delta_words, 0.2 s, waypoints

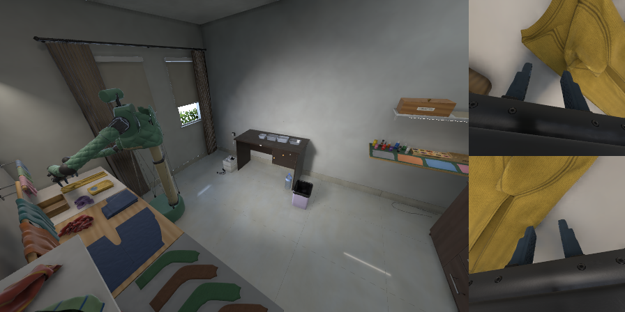R -2000 1007 1540, -3 99 -11, -96 -6 -26, 35. L -1951 995 1363, -6 100 2, 17 -1 99, 45. Base. Camera 1098, -3 48 87, 100 6 0

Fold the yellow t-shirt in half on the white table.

R left 19 near 20 ccw 7 L right 1 down 5 near 5 cw 8 tipleft 1 close 3 B500500500
